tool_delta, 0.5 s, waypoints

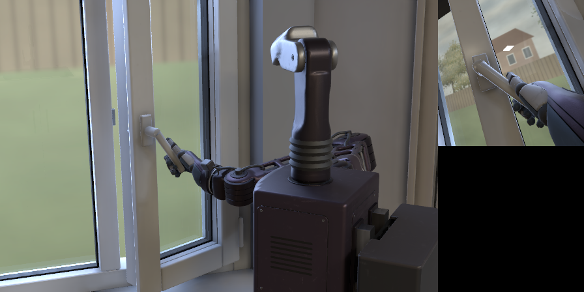R -137 469 1544, -96 25 12, -1 -45 89, 0, tips 54 81 66, 19 51 78, 4 46 69, -10 48 76, -26 52 73. Camera 1798, 0 26 97, 100 2 0

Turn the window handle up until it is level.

R500505507500498499500t500500501i500496495m500499496r500496496l500497498
